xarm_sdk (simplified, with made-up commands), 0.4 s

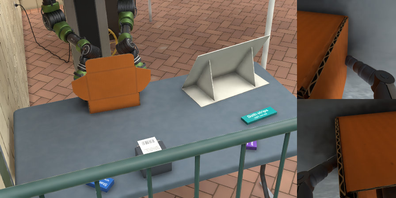R 533 -116 763, 42 7 -90, 3 100 9, 10, tips 0 -16 143, 12 13 144, -12 10 145. L 554 132 760, 40 -23 -89, 15 97 -18, 3, tips 0 4 143, 12 -16 144, -12 -16 146. Base. Camera 2211 -246 1876, -80 21 -57, 29 96 -5
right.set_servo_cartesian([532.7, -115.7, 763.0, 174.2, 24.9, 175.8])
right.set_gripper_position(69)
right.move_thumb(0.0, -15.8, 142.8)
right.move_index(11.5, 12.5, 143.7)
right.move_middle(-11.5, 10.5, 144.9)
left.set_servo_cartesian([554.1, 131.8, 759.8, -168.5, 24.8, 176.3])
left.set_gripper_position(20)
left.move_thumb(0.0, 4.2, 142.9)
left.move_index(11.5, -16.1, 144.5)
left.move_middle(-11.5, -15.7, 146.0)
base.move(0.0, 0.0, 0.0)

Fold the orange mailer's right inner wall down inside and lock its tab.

right.set_servo_cartesian([533.5, -118.2, 762.0, 174.2, 24.8, 175.8])
right.set_gripper_position(0)
right.move_thumb(0.0, -0.9, 137.4)
right.move_index(11.5, 3.3, 141.2)
right.move_middle(-11.5, -1.0, 140.6)
left.set_servo_cartesian([554.2, 131.6, 751.1, -169.2, 24.8, 176.1])
left.set_gripper_position(0)
left.move_thumb(0.0, -19.3, 127.3)
left.move_index(11.5, 5.5, 135.9)
left.move_middle(-11.5, 6.1, 136.2)
base.move(0.0, -0.1, 0.0)
